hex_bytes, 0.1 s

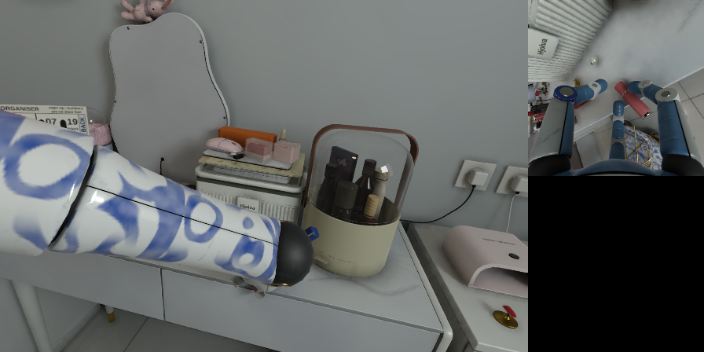R 24 381 437, -6 70 71, 8 71 -70, 34, tips 0 -23 147, 19 18 147, -20 17 147. Base. Camera 419, 3 39 92, 100 -9 0

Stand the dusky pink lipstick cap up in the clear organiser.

7FC80077B8BA810760CA3800800800800800800800800800800800800
